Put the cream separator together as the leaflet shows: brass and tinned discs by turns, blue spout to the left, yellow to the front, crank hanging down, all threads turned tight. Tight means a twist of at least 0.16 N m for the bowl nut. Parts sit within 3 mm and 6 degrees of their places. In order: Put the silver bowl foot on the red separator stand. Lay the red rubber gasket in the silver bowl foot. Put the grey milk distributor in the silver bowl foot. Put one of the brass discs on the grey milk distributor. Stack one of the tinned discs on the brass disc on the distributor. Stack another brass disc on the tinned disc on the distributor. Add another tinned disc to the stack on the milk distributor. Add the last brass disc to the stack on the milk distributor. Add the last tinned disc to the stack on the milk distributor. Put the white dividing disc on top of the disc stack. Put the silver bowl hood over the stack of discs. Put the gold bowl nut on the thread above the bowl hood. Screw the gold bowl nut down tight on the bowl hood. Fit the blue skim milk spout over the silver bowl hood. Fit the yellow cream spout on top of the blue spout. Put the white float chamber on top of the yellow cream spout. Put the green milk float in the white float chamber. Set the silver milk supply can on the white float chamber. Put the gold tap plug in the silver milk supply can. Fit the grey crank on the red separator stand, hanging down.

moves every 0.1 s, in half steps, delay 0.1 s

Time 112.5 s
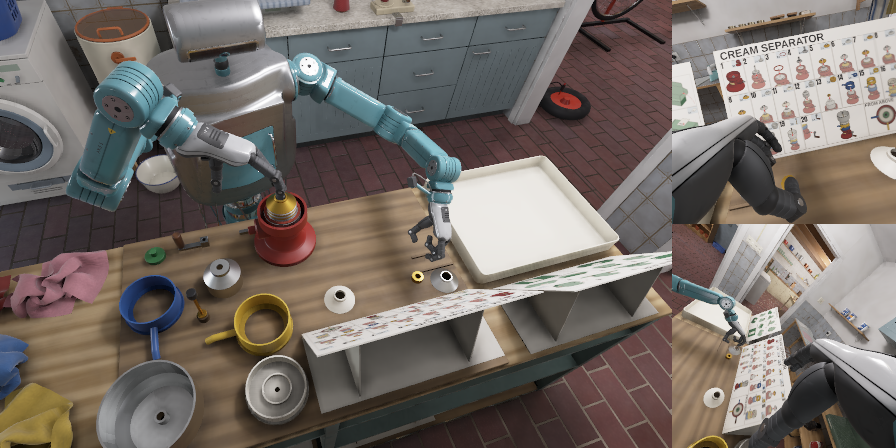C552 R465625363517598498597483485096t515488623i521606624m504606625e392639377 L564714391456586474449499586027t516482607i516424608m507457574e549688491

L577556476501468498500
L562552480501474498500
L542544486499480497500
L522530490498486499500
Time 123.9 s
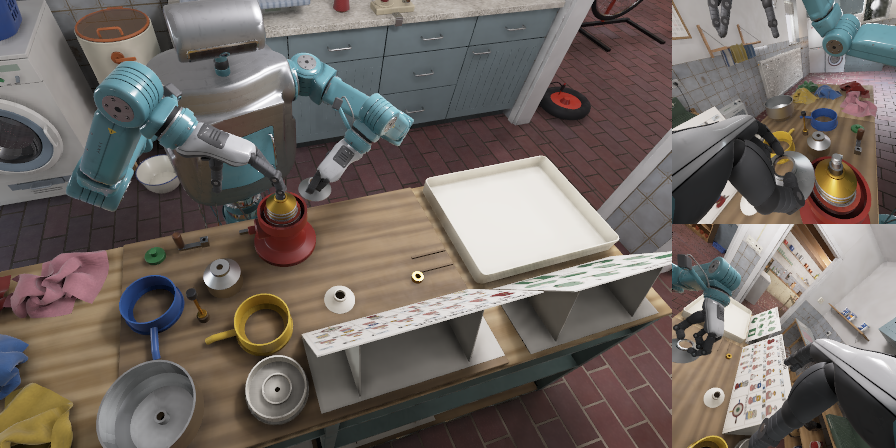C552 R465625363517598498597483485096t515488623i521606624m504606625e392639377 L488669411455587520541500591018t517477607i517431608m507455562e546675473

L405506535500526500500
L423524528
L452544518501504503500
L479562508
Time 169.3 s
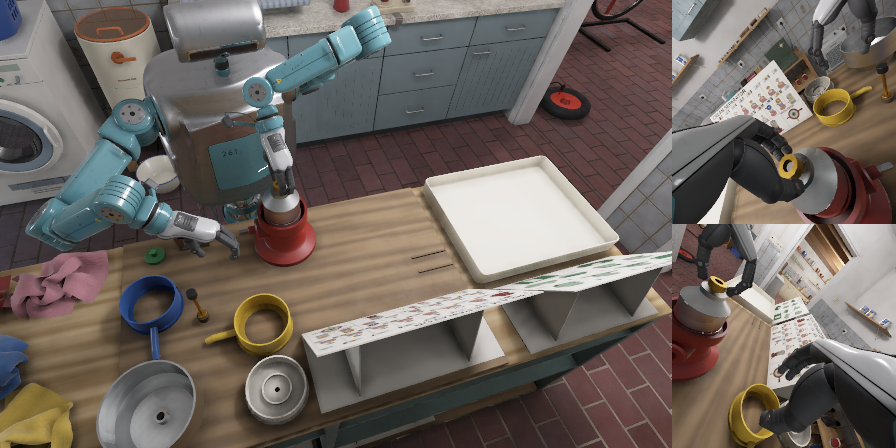C552 R440680366517599499598483493058t515511624i524583625m506584626e351677380 L470679417500600500439500579037t515480625i524427626m507427625e520609470

L499500502502386501500t500497500i500502500
L499500502500386500500t500493499i500504499m500503499e436526442
L497500501501414498500t500498500i500501500m500501500e471540447
L498502499501460498500t500495499i500503499m500503499
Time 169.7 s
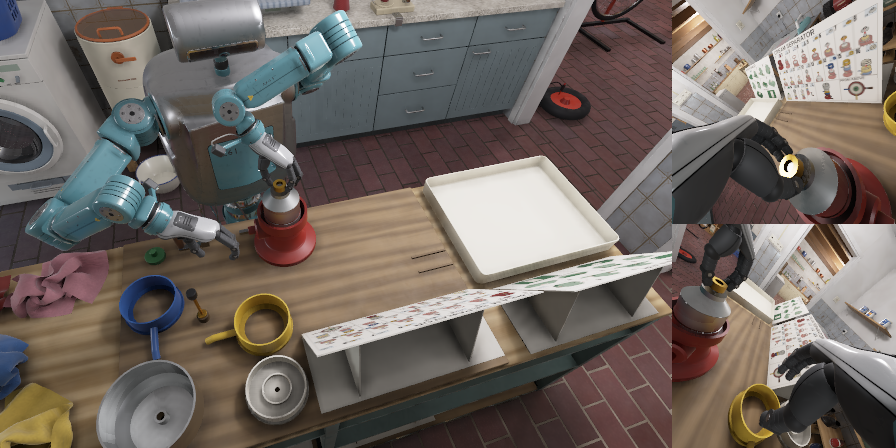C552 R440680366517599499598483493058t515511624i524583625m506584626e351677380 L469679417500600499401500510031t515476624i524430625m507429625e502608460

L500500500500490500500t500501500i500500501m500501500
Lm500500501
Li500499500m500504500
Lm500505500
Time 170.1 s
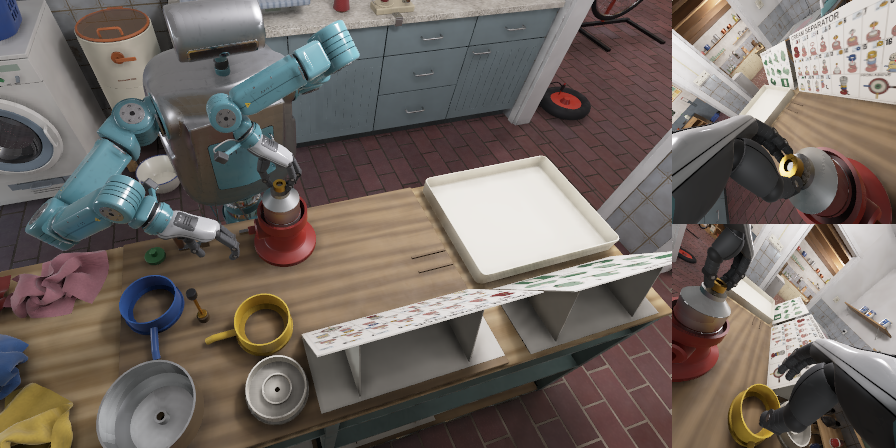C552 R440680366517599499598483493058t515511624i524583625m506584626e351677380 L469678417500600500400500500031t515476624i524430626m507430625e501611456

Lm500505500
Lt500498500i500502500m500501500
Lt501494499i500504500m500502499
Lt500495500i500503500m500501499
L500502500500526500500i500503500m500502499
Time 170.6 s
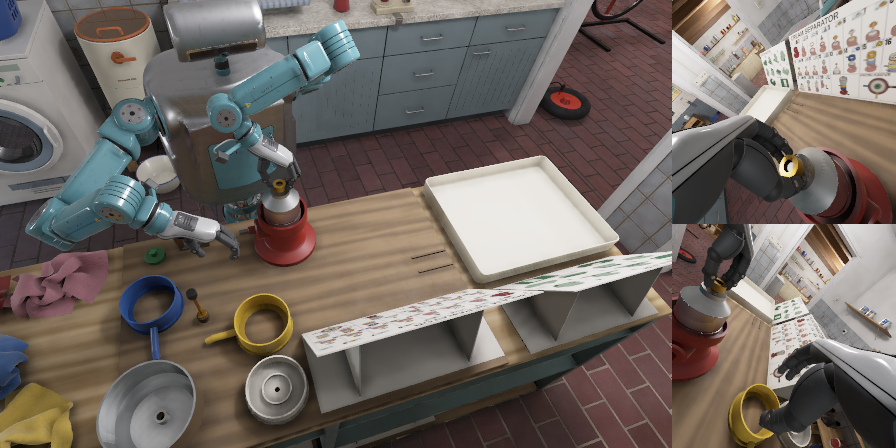C552 R440680366517599499598483493058t515511624i524583625m506584626e351677380 L469679417500600500400500500028t515475624i524431625m507433626e501611456

L500502500500568500500t500495499m500503499
L500500500500596500500t500494499i499504499m500504499
L500500500500604500500
L500500500500604500500t500493498m500505498
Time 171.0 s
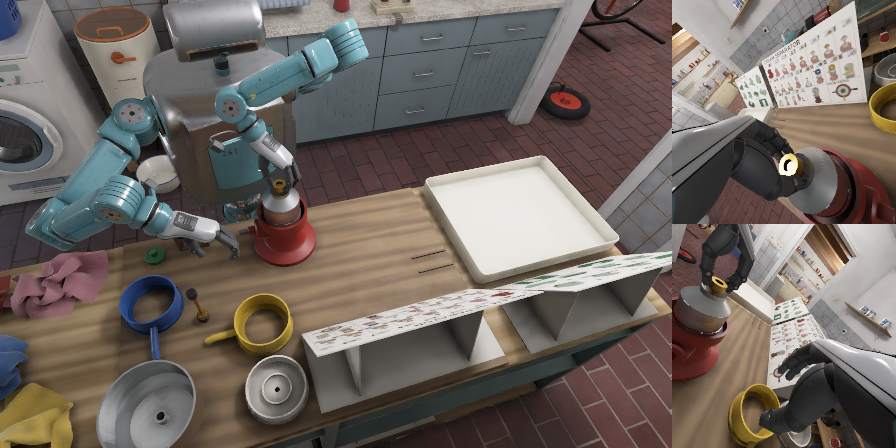C552 R440680366517598499598483493058t515511624i524583625m506584626e351677380 L469679417500600500408500540027t515474624i524432626m507433625e508611459

L500500500500604500500t500491498i500505499e590526544
L500500500502604501500
L500500500502606501500
L500502500500606500500e586560548
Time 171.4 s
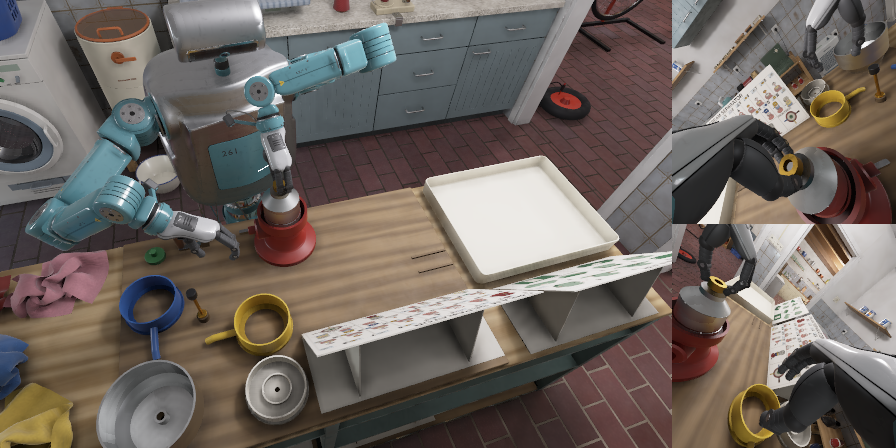C552 R440680366517598499598483493058t515511624i524583625m506584626e351677380 L469679417500600500452500588026t515474624i524432625m507434625e527616467

L500502500500604500500
L499500502500602500500
L500500500499602502500
L503502499499602502500
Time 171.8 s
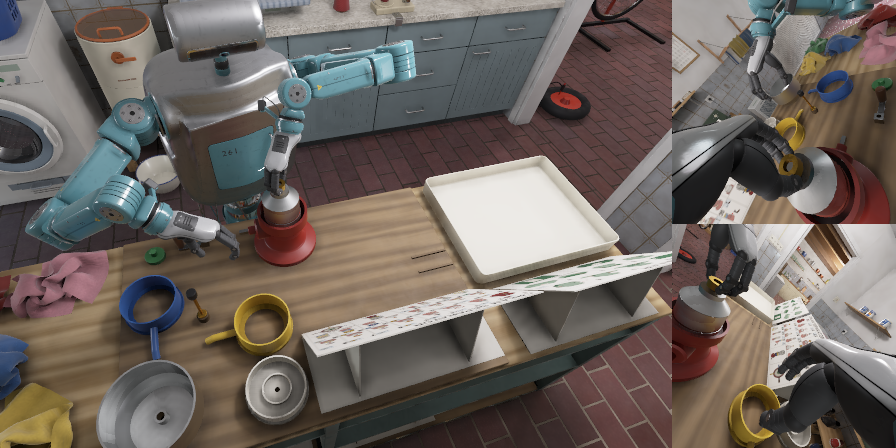C552 R440680366517598499598483493058t515511624i524583625m506584626e351677380 L469679417501600500534499594026t515474624i524433625m507434625e542630476

L503502499500600500500
L500502500501602498500
L498500499500604500500
L498500499500606500500e467540438
